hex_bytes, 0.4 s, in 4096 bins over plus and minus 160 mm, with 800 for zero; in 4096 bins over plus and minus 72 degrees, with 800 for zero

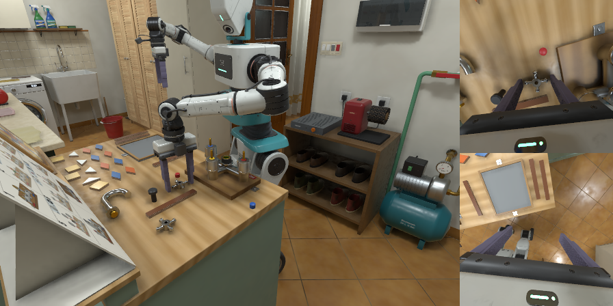R -338 221 1311, 0 100 0, -39 0 92, 128. L -180 465 757, 0 100 -1, 80 0 60, 74. Base. Camera 481, -1 42 91, 100 2 0

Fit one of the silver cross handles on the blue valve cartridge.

8008008008008008000008008008007FC802804964800800800
